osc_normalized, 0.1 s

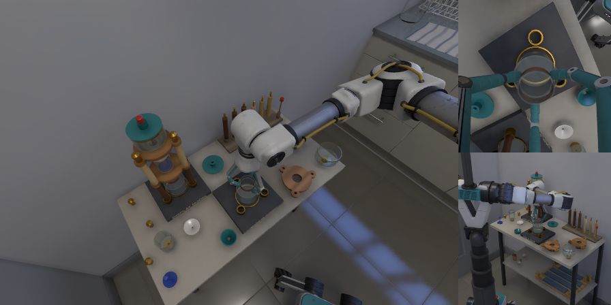R 500 -292 135, 0 0 -100, 1 100 0, 47, tips 0 -29 199, 28 16 199, -25 15 199. Base. Camera 395 33 835, 26 -50 -83, -92 -40 -4

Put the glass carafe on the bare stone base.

[0.001, 0.000, -0.013, 0.002, 0.001, 0.014, 0.62, 0.000, 0.000, 0.000, 0.000, 0.000, 0.000, 0.000, 0.000, 0.000, 0.000, 0.000, 0.000]
